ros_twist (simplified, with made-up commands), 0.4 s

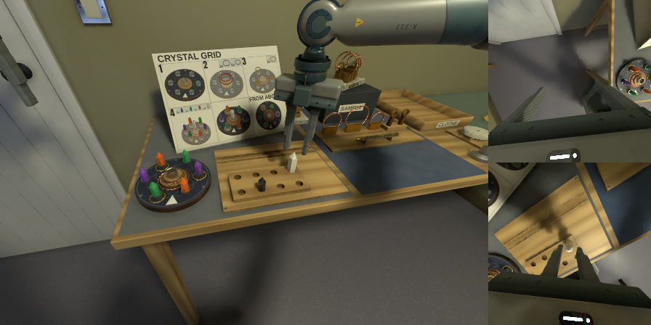R 526 -238 87, -1 0 -100, -64 -77 0, 35. L 639 404 214, 0 0 -100, 0 -100 0, 128. Base. Head -12 38. Camera 139 -18 370, 77 -17 -62, -21 -98 0

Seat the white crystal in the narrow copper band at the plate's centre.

right_twist: {linear: {x: -0.002, y: 0.004, z: -0.014}, angular: {x: -0.01, y: -0.02, z: 0.02}}
right_gripper: {position: 0.035}
left_twist: {linear: {x: 0.000, y: 0.000, z: 0.000}, angular: {x: 0.00, y: 0.00, z: 0.00}}
left_gripper: {position: 0.128}
cmd_vel: {linear: {x: 0.000, y: 0.000}, angular: {z: 0.000}}
head: {pan: 0.00, tilt: 0.00}
